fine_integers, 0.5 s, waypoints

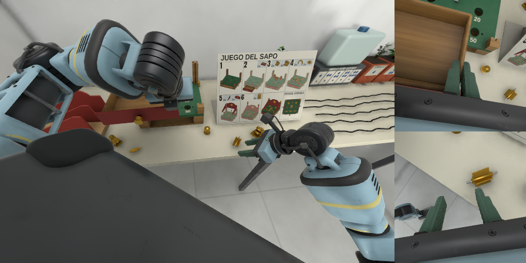R 497 -2 71, 10 57 -81, 98 -18 0, 49. L 444 260 227, 47 32 -82, 58 -82 1, 4. Base. Camera 182 36 502, 55 29 -78, 47 -88 0
49676,-227,7059,-20483,-17090,-6577,4931,44402,26046,22736,-27081,-8624,-8580,440,0,0,0

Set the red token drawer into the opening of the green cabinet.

49648,-326,7095,-20344,-17225,-6608,4931,45883,21167,14736,-27149,-8400,-8559,14,40,24,2
